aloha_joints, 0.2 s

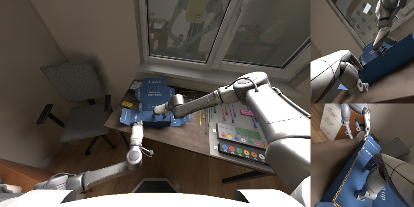R joints 73 38 -112 96 54 -10 8, 590 -26 18, 16 0 -99, 4 100 1, 41, tips 12 10 134, 15 88 135, 7 47 75, -11 44 66. L joints 9 31 -70 106 -63 -72 98, 487 96 56, 67 3 -74, -74 -3 -67, 28, tips 13 -19 134, 16 -81 135, 7 -47 80, -11 -43 71. Torso joints 771. Base. Head 0 49. Camera 129 1 707, 66 0 -75, 0 -100 0
[0.152, 0.539, -1.214, 1.844, -1.106, -1.249, 1.703, 0.27, 0.013, -0.019, 0.134, 0.016, -0.081, 0.135, 0.007, -0.047, 0.080, -0.011, -0.043, 0.071, 1.281, 0.662, -1.957, 1.676, 0.942, -0.174, 0.137, 0.40, 0.012, 0.010, 0.134, 0.015, 0.088, 0.135, 0.007, 0.047, 0.075, -0.011, 0.044, 0.066, 0.771, 0.000, 0.000, 0.000, -0.001, 0.849]

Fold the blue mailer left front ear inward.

[0.157, 0.537, -1.213, 1.841, -1.099, -1.245, 1.700, 0.32, 0.013, -0.019, 0.134, 0.016, -0.090, 0.135, 0.007, -0.047, 0.080, -0.011, -0.043, 0.071, 1.275, 0.651, -1.976, 1.655, 0.957, -0.146, 0.124, 0.25, 0.012, 0.015, 0.134, 0.016, 0.084, 0.135, 0.007, 0.047, 0.076, -0.011, 0.044, 0.066, 0.770, 0.000, 0.000, 0.000, 0.001, 0.849]
